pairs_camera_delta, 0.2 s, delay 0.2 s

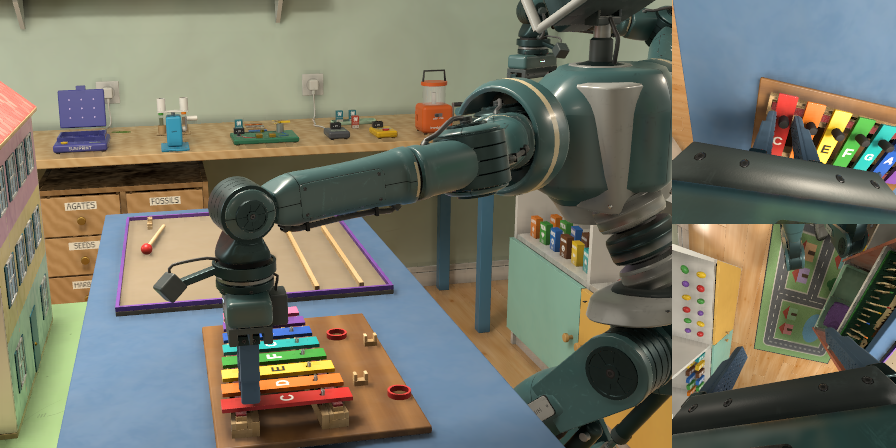R 413 -239 1898, 2 96 26, -74 19 -64, 110. L -99 184 1015, 1 96 27, -18 -26 95, 23. Base. Camera 505, -2 -96 -26

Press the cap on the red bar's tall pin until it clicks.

L: position x=+0 y=-15 z=-5 | base forward=+0 left=+0 turn_left=+0.0
